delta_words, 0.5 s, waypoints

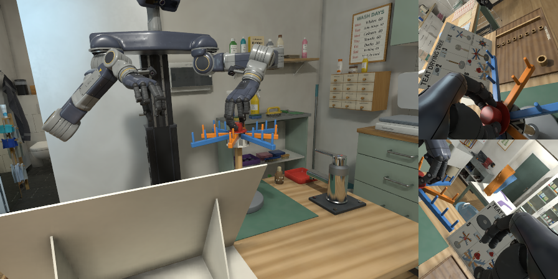R -165 81 700, 19 95 -26, 68 -32 -66, 37, tips 15 21 124, 24 72 125, 7 72 125, -10 40 66, -21 39 59. L 82 134 749, 0 100 1, 70 0 71, 22, tips 16 -28 124, 24 -64 125, 6 -66 125, -10 -42 56, -22 -42 51. Base. Camera 402, -1 23 97, 100 5 0

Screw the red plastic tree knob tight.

R right 0 tipaway 0 close 1t500501500i500500500m500500500r500500500l500500500 L right 1 up 1 near 2 cw 61 tipleft 1 close 15t498484496i499508498m501507498r500499499l500500500 B500500500
